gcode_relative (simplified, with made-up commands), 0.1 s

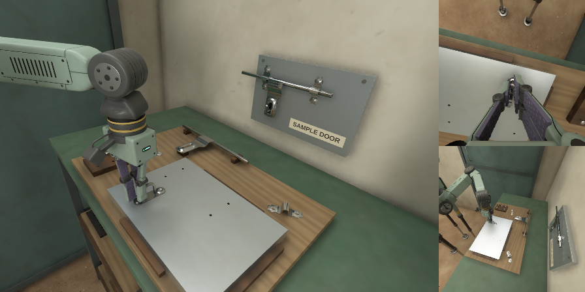R 542 99 71, 1 0 -100, -31 95 0, 7. Camera 423 -295 406, 56 66 -49, 78 -62 6

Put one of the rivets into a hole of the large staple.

G91 G1 X0.9 Y0.7 Z-0.5 A0.0 B0.0 C0.0 S0.0
